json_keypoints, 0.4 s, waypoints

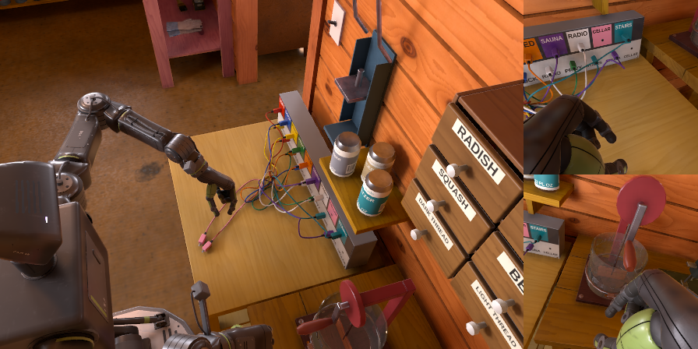R 394 -213 255, 9 36 -93, 97 -24 0, 12, tips 15 28 125, 15 65 125, 6 44 74, -10 41 66, -22 39 59. L 422 191 108, -10 -54 -83, -99 8 7, 12, tips 15 -28 125, 15 -65 125, 6 -44 74, -10 -40 66, -21 -39 60. Base. Camera 326 -481 1125, 19 59 -78, 96 -29 1
{"right": {"points": [383.7, -257.0, 366.1, 378.9, -209.6, 254.8, 409.7, -217.1, 254.8], "thumb": [15.1, 27.8, 124.5], "index": [15.2, 65.1, 125.2], "middle": [6.0, 44.0, 74.3], "ring": [-10.1, 40.5, 66.0], "little": [-21.7, 39.4, 59.3]}, "left": {"points": [434.1, 256.1, 208.3, 406.1, 192.4, 109.3, 437.4, 189.9, 107.0], "thumb": [14.9, -27.9, 124.5], "index": [15.3, -65.2, 125.5], "middle": [6.5, -43.7, 74.0], "ring": [-9.7, -40.3, 66.2], "little": [-21.3, -39.2, 59.7]}, "base": [0.0, 0.0, 0.000]}

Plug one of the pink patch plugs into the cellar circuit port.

{"right": {"points": [383.8, -257.0, 366.1, 378.9, -209.7, 254.8, 409.9, -217.2, 254.8], "thumb": [14.9, 27.3, 124.5], "index": [14.5, 66.1, 125.3], "middle": [6.0, 43.9, 74.2], "ring": [-10.1, 40.5, 66.1], "little": [-21.4, 39.4, 59.4]}, "left": {"points": [417.1, 284.7, 163.1, 363.3, 228.8, 70.2, 389.8, 212.3, 70.1], "thumb": [15.5, -28.0, 124.8], "index": [15.0, -65.6, 125.5], "middle": [6.4, -43.6, 74.0], "little": [-21.1, -39.2, 59.8]}, "base": [0.2, -0.1, 0.000]}
